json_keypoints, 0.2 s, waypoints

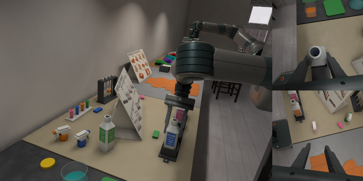R 527 -360 314, 13 32 -94, 93 -38 0, 47. L 459 310 109, 0 50 -86, 100 0 0, 54. Base. Camera 396 1033 563, 31 -88 -36, -93 -36 9
{"right": {"points": [511.4, -398.8, 426.9, 496.4, -347.5, 314.4, 558.0, -372.7, 314.4]}, "left": {"points": [459.0, 249.6, 212.9, 495.3, 310.1, 109.1, 421.7, 309.8, 109.2]}, "base": [0.0, 0.0, 0.000]}

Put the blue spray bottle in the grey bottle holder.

{"right": {"points": [511.7, -399.2, 426.5, 496.7, -347.9, 314.0, 558.4, -373.1, 314.0]}, "left": {"points": [459.0, 249.8, 209.9, 504.4, 310.3, 106.1, 412.8, 310.0, 106.3]}, "base": [-0.1, -0.5, 0.000]}
